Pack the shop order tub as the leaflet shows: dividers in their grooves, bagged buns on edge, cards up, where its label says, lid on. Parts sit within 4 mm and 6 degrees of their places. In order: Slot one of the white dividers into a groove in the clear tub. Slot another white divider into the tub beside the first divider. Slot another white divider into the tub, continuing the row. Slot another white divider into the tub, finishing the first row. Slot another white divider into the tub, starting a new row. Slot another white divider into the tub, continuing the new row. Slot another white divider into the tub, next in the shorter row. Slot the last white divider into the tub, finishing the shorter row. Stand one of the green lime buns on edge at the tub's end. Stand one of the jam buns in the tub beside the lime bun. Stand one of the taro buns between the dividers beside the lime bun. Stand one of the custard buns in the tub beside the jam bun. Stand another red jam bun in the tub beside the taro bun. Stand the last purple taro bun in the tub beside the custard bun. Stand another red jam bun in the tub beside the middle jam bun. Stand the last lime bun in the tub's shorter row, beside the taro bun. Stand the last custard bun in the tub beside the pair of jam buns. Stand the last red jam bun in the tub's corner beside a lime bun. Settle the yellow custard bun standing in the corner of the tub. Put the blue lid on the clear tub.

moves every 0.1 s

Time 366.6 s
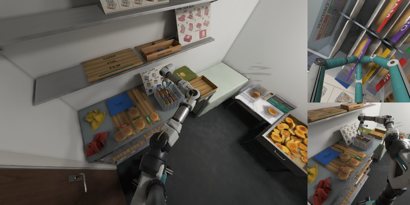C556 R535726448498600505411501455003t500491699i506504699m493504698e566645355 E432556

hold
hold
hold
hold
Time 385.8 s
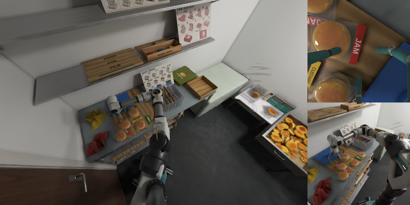C556 R415746369500600500450500587089t500449700i544526700m456525700e506668376 E432556

R500499498
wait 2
R500499497500498500500
R499499494500495500500
R497499491500490500500e496499500
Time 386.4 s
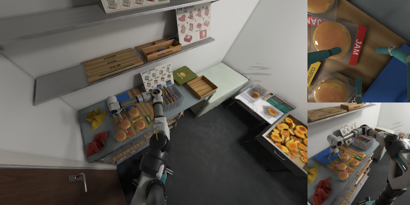C556 R414746368500600500447500585089t500449700i544526700m456525700e506668376 E432556

R496499489500487500500e495498500
R495499488500485500500
R496499488500485500500
R497499490500488500500
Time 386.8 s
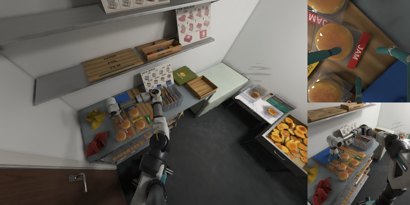C556 R413746364500600500434500575089t500449700i544526700m456525700e504667376 E432556

R498499492500491500500
R499499495500494500500
hold
R500499498
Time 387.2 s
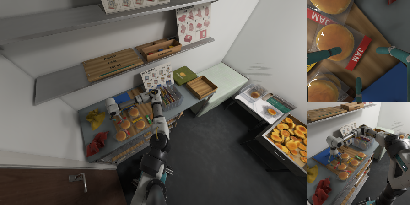C556 R412746363500600500429500570089t500449700i544526700m456525700e503668376 E432556

hold
hold
R501506498502501502500
R502513498503501503500
R502517498503501503500
